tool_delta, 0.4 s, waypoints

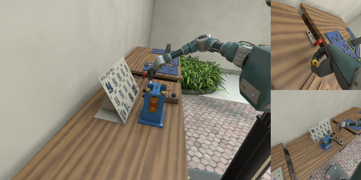R 172 550 1187, 1 100 1, -29 -1 96, 18, tips 15 30 124, 24 63 125, 6 65 125, -9 41 57, -21 41 52. Base. Camera 1362, 4 49 87, 100 -8 0

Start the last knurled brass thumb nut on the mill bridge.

R504486485500499491485t502514496i499494498m500492497r500500500l500501498 B500500500
